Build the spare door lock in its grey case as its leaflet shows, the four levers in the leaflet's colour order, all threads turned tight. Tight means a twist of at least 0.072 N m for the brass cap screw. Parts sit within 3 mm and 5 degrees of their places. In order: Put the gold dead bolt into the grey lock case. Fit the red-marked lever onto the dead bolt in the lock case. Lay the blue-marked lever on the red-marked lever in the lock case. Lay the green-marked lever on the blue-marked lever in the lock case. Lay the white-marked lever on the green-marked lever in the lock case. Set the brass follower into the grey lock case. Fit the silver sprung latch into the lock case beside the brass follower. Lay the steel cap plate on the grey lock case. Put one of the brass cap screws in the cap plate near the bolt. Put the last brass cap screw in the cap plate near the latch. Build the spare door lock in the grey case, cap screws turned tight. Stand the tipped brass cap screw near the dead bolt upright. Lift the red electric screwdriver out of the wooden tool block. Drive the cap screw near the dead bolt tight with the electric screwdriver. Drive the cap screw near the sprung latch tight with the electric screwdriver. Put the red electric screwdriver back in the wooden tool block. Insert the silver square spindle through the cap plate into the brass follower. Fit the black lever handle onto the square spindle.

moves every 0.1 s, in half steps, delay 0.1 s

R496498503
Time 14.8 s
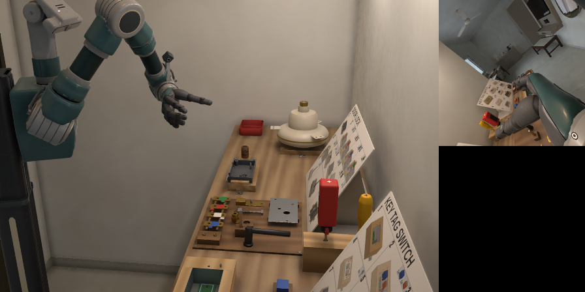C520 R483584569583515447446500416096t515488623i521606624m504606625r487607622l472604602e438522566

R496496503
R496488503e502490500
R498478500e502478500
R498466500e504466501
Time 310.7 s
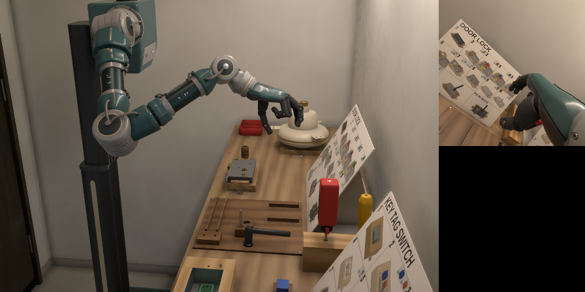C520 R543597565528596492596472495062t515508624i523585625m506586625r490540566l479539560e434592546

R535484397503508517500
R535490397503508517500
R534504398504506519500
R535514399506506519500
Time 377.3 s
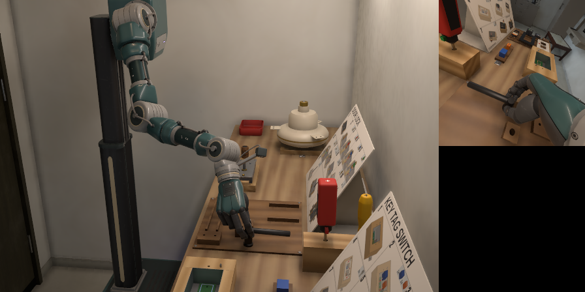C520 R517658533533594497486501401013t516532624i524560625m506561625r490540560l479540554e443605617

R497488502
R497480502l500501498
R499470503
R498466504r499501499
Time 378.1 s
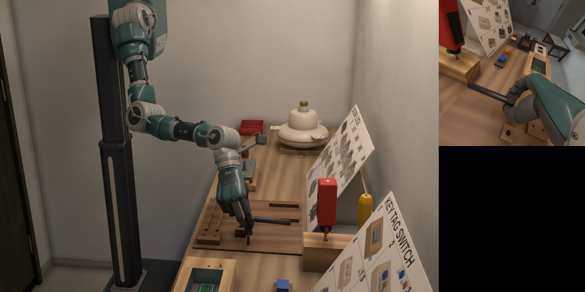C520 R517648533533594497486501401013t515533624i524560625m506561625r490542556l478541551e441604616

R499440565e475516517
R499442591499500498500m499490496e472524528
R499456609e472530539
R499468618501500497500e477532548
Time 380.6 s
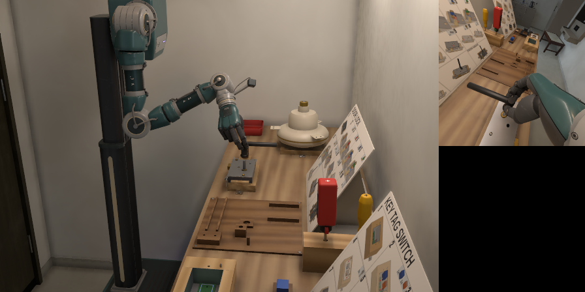C520 R518635634536593494485500401013t515533624i524560625m506561625r490543556l478541551e427622658

R496518509
R499514505
R499510503e497500490
R499508503e498498480
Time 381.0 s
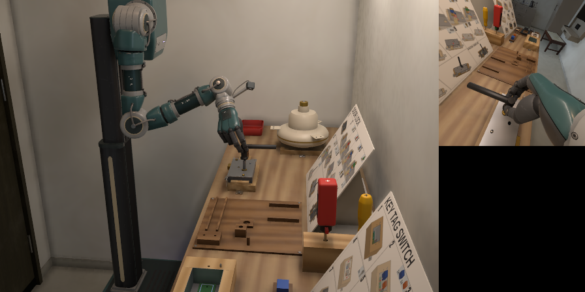C520 R518638635538592494485500401013t515533624i524560625m506561625r490543556l478541551e424622659

R498508501e498498476
R497510502e497498479
Re496498486
R498502504
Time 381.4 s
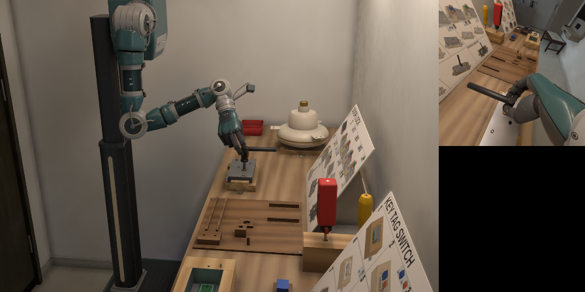C520 R518640635538592494485500401013t516533624i524560625m506561625r490543556l478541551e424622655

hold
hold
hold
R498508501e498498489
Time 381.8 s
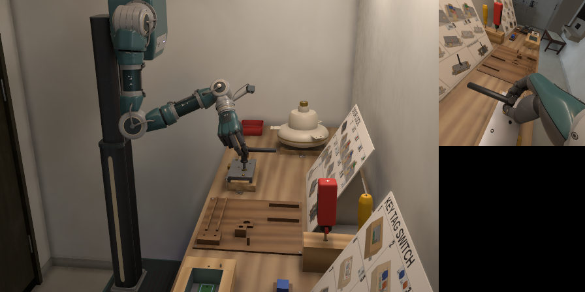C520 R518640635538592494485500401013t516533624i524560625m506561625r490543556l478541551e424621655

R500516500502500499500e496498481
R497524499500500493500e485496478
R494524501497500488500e472496479
R491520505497500483500t501520493e464494486
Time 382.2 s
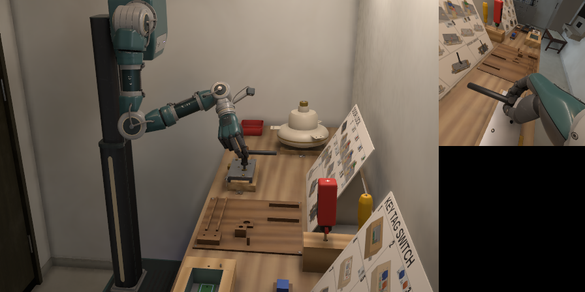C520 R518643634539592495485501401013t516533624i524560625m506561625r490543556l478541551e423621652

R491512505498500485500
R498506504499500494500
R504502502501500506500
R507500500504500514500
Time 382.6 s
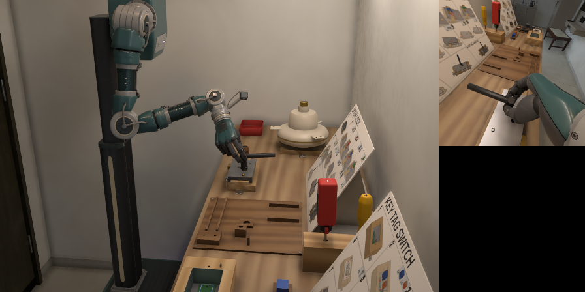C520 R517647635547588493485500401013t515533624i524560625m506561625r490543556l478541551e417620650

R507502500503500517500
R504502500501500513500
R504500502502500511500
hold
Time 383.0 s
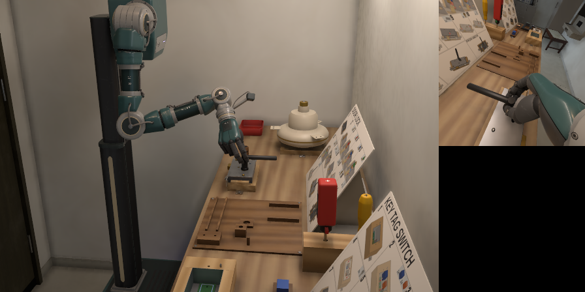C520 R519647635538592495485501401013t515533624i524560625m506561625r490543556l478541551e423621651

hold
hold
R498500501500502500500
R498500501500504500500
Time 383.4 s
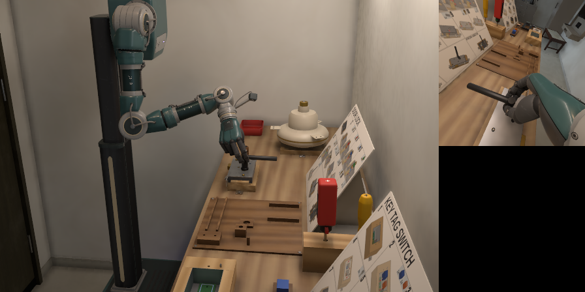C520 R519647635535593495485501401013t515533624i524560625m506561625r490543556l478541551e425621651

hold
R499500503
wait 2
Rt501510497i499495498m500495498
Rt501500500i500499500m500499500
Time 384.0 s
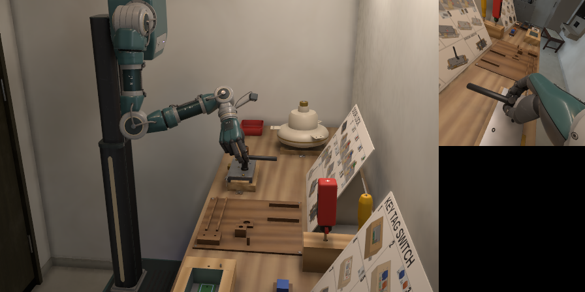C520 R519647635535593495483501401013t515533624i524560625m506561625r490543556l478541551e425621652

Rt500499500i500501500m500501500
Rt500499500i500502500m500502500
Rt500499500i500503500m500503500
Rt500498500i500503500m500503500
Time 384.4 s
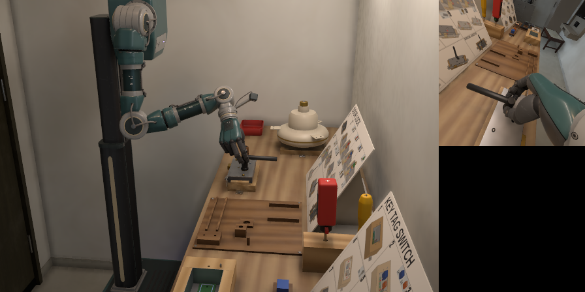C520 R519647635535593495483501401017t515530624i524562625m506563625r490543556l478541551e425621652

Rt500491500i500509500m500509500r500498504l500500502
Rt500486500i500514500m500513500r500499503l500499503
Rt500483500i500518500m500517500r500498507l501498506
Rt500482500i500518500m500518500r500500504
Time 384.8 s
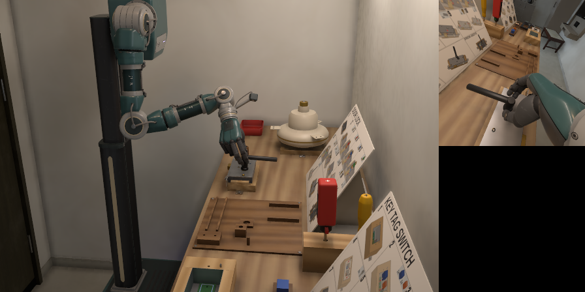C520 R519647635535593495483501401038t515521624i524573625m506574625r490542559l478541553e425621652

Rt500486500i500513500r500500504l500500503
Rr500500502l500500502
Ri500503500r500500502l500500502
Rl501499502
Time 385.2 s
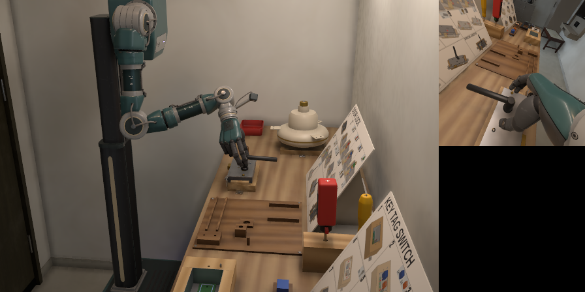C520 R519647635535593495483501401069t515505624i524588625m506589625r490541564l478540558e425621652

Rr500499501
Rr500499501
hold
Rr500499501
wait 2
R498482501
R497454502
R495434503496496500500e514498485
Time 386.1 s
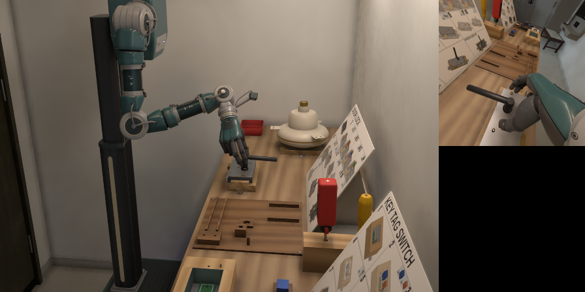C520 R519645634535593495483501401070t515504624i524589625m506589625r490540566l479539559e425621652

R490430503494486501500e505496472
R486438504490476503500e491492461
R481448504489468504500
R480454505488464503500
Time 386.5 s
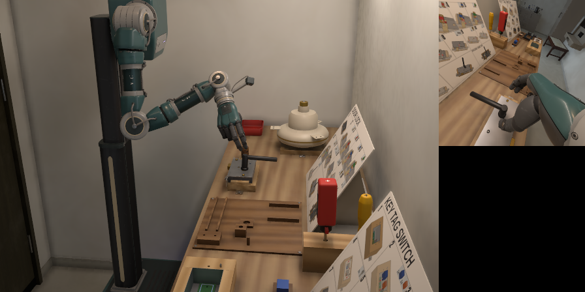C520 R517632635535594494495496400070t515504624i524589625m506589625r490540566l479539559e426620647

R478456506488462503500
R478454506486462504500
R481456507486462504500
R486466504489470502500e479480452
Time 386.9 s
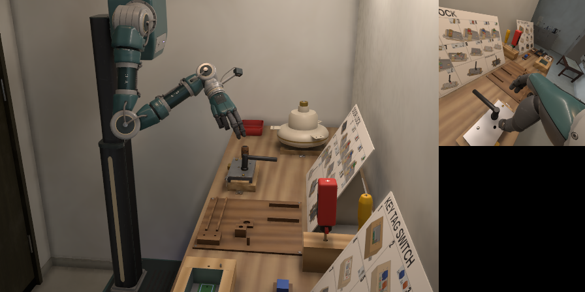C520 R513623635534594495521487403070t515504624i524589625m506589625r490540566l479539559e420617638

R490482503e487488470
hold
hold
hold
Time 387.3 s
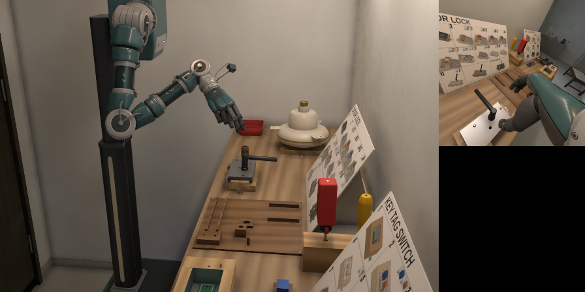C520 R511620636534594495531484406070t515504624i524589625m506589625r490540566l479539559e418615632

hold
hold
R498500501
R499502503
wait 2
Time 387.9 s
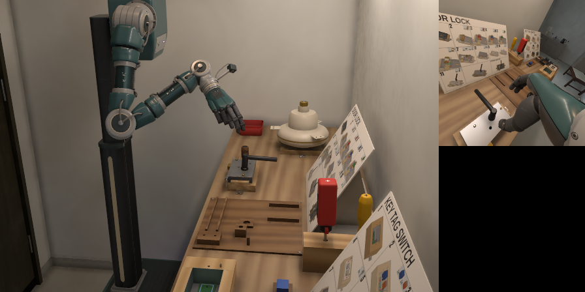C520 R512620636534594495531484406070t515504624i524589625m506589625r490540566l479539559e418615632

hold
hold
hold
hold
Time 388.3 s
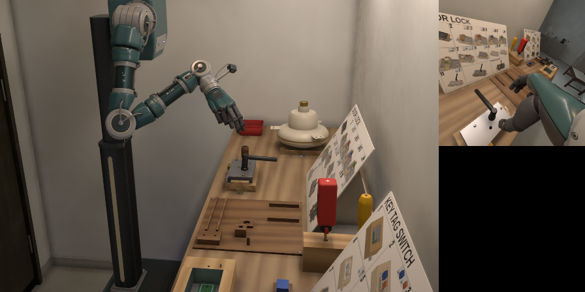C520 R512620636534594495531484406070t515504624i524589625m506589625r490540566l479539559e418615632

hold
hold
hold
hold
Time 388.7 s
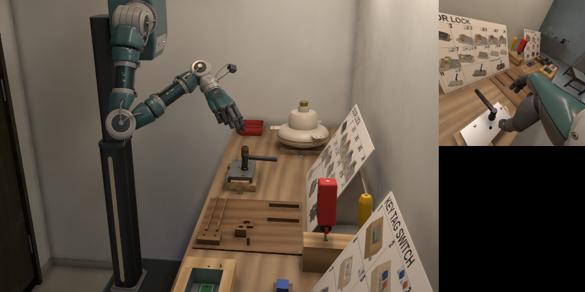C520 R512620636534594495531484406070t515504624i524589625m506589625r490540566l479539559e418615632

done
